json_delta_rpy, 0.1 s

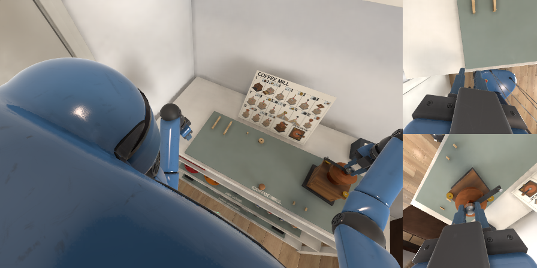R 668 -224 240, 0 0 -100, 47 89 0, 24. L 365 405 173, 26 -2 -97, -8 -100 0, 25. Base. Camera 81 48 882, 40 37 -84, 67 -74 0

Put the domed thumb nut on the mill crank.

{"right": {"position": {"x": 3.7, "y": -1.1, "z": -0.9}, "rotation": {"roll": 0.3, "pitch": 0.3, "yaw": 0.0}, "grip": 0.20}, "left": {"position": {"x": 6.7, "y": -7.2, "z": 0.7}, "rotation": {"roll": 0.0, "pitch": -0.7, "yaw": -0.5}, "grip": 0.34}}
